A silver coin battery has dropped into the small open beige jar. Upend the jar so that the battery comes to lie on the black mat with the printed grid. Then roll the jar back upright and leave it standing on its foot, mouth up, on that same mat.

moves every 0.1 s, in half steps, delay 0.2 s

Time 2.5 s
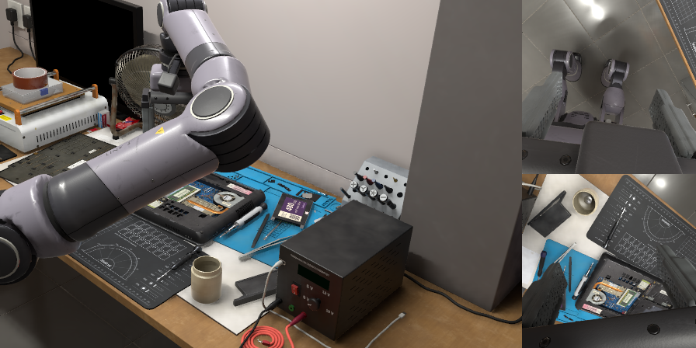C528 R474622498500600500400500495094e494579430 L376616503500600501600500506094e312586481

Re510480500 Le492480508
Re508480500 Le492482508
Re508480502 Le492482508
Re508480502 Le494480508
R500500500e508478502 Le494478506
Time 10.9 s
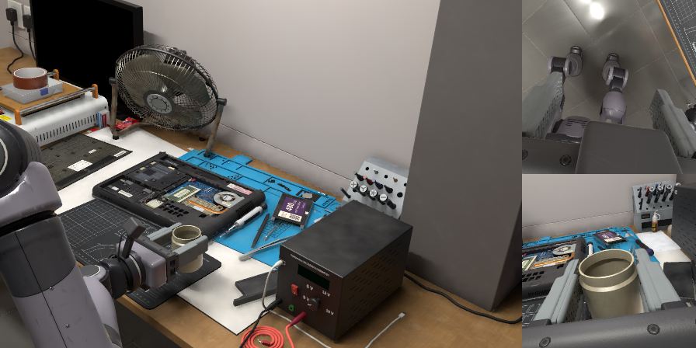C528 R474666502567502575574488434053e458653393 L376615503500600501600500506094e307575484

R431508561430494426500
R445510549426494420500
R456514538426494418500e493510552
R469518526424494416500e504504542
R479518519424494416500
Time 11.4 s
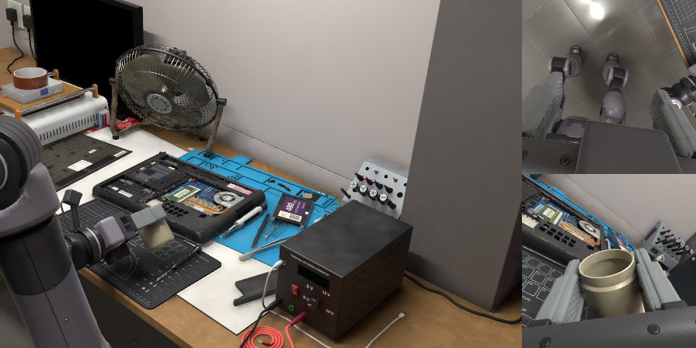C528 R458669516566505575548421463053e451660408 L376616503500600501600500506094e307575484

R490518509424492416500
R496516504426492416500
R500516500428494416500
R502516500432494421500
R502518500436494427500e519494515
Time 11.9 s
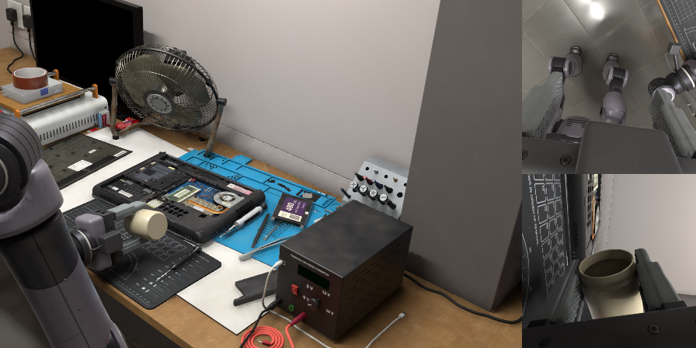C528 R454673520566506575476407528053e453660416 L376616503500600501600500506094e307575484

R500520500441496435500e517494515
R500522500451496443500
R500524500456496450500
R502524500458496454500
R500522500462496458500
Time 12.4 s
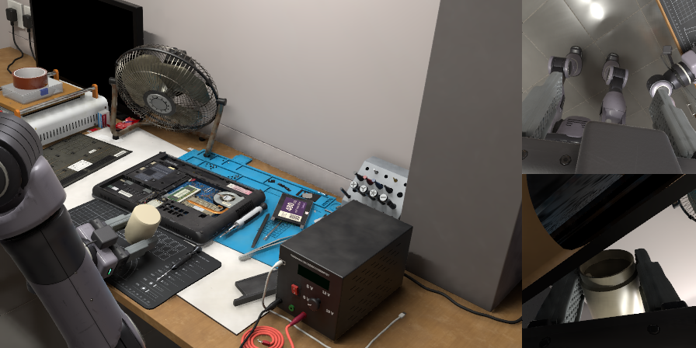C528 R454679520566506575430469564053e457659421 L376616503500600501600500506094e307575484

R500514500470498464500
R500506500475498473500
R500500500487498485500
hold
hold
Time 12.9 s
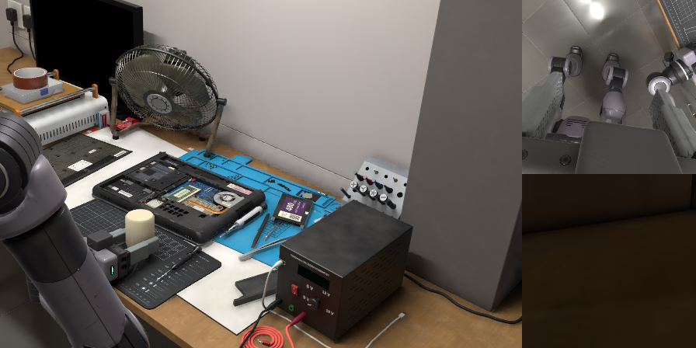C528 R454683520566506575425506565053e457659422 L376616503500600501600500506094e307575484

R498488500
R498474500506502506500
R500458500525504529500
R500452500547504552500
R500460500563504569500e497502488
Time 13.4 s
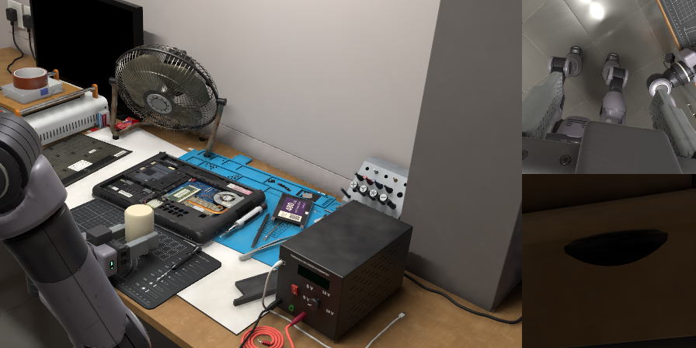C528 R454677520566506575425495566053e458659421 L376616503500600501600500506094e307575484

R498472500568506577500e491504490
R498484502570506580500
R496490504570506580500
R494496506570506580500
R490498509572506580500e472510499
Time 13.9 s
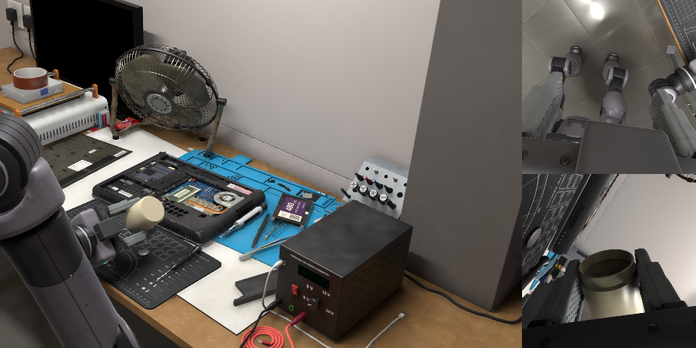C528 R453671520566506575461417541053e454660418 L376616503500600501600500506094e307575484

R485500513572506578500e472508505
R483500517574504580500e470510508
R481498519574504580500e467508510
R479498521572504580500e467508514
R477500523572504580500e467506518
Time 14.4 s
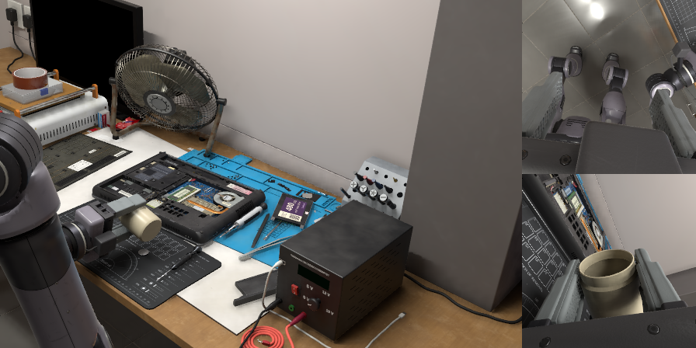C528 R450670524566504575532408477053e446663419 L376616503500600501600500506094e307575484

R475500525574502580500
R473506525572502576500
R473514525567502571500
R479522521549500553500
R487524513528498531500
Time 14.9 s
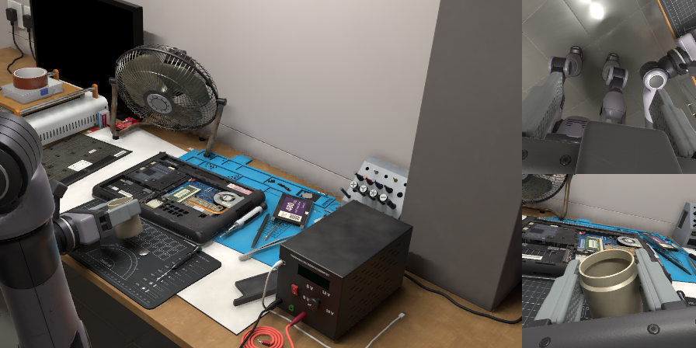C528 R443672530566501575573480435053e436664424 L376616503500600501600500506094e307575484

R494522506513500515500
R496514502
R498508500
R500506500
hold
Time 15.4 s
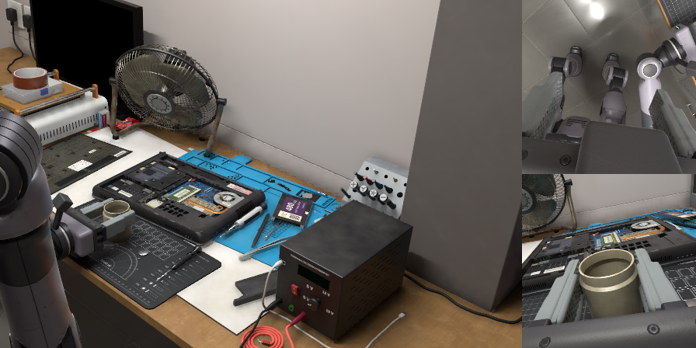C528 R441676532566499575575500434053e434664427 L376615503500600501600500506094e307575484

hold
R500504500500500500514
R502500500500500500518
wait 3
R498498498500500500523
R494494494
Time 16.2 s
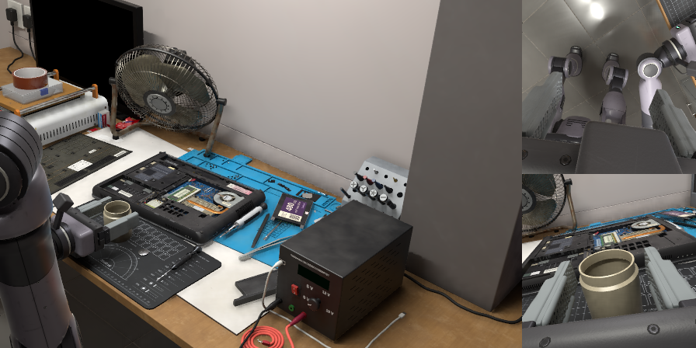C528 R441676532566500575575500434071e434664427 L376616503500600501600500506094e307575484

R489486487498500502500e503502488
R479470477494500504500e497502478
R472454469492500508500
R470442466485498513500
R473434471479500517500
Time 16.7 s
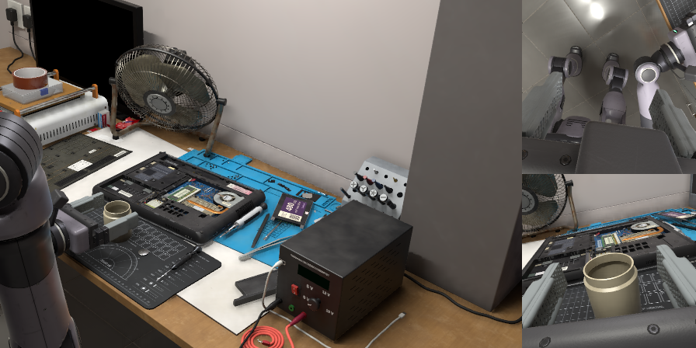C528 R438671529566503575575500434094e433664422 L376615503500600501600500506094e307575484

R479432477481500517500e472500497
R483438481485500513500e485500511
R491452490e497500516
R494468496498500502500e503500514
Re505500510
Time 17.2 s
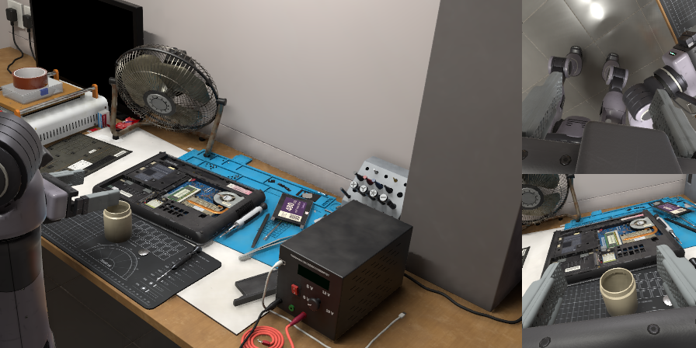C528 R432655522564524573575500434094e427665421 L376616503500600501600500506094e307575484

R500496500
hold
hold
hold
hold
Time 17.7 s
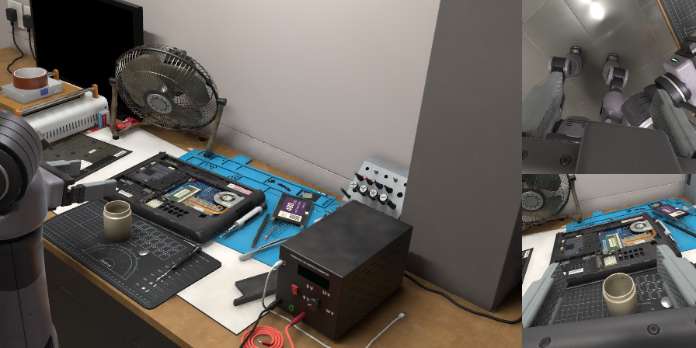C528 R432652522564524573575500434094e428665422 L376616503500600501600500506094e307575484

hold
hold
hold
hold
hold
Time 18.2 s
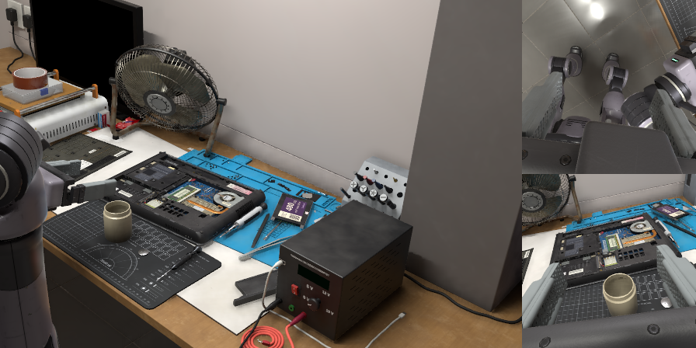C528 R432652522564524573575500434094e428665422 L376616503500600501600500506094e307575484

done
